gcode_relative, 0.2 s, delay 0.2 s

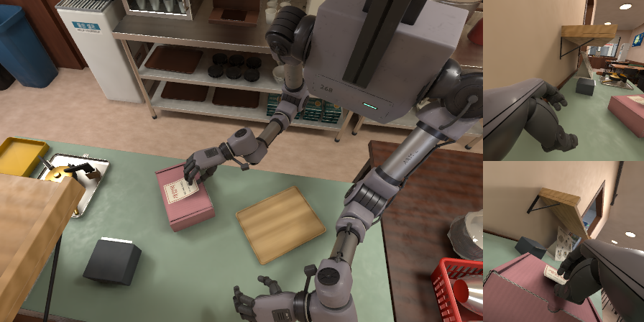R 408 -326 105, 56 -26 -79, 65 -46 61, 16, tips 15 31 124, 22 62 126, 5 63 126, -12 63 121, -32 64 109. L 584 14 140, -18 -67 -72, -87 45 -20, 56, tips 15 -11 125, 24 -82 126, 5 -82 125, -14 -82 122, -36 -83 109. Base. Camera 683 54 885, -46 -31 -83, -56 83 0

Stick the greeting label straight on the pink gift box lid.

T1 G91 G1 X2.2 Y0.1 Z-4.3 A9.8 B8.9 C2.4 S16.6
T2 G91 G1 X0.0 Y0.0 Z0.0 A0.0 B0.0 C0.0 S56.5
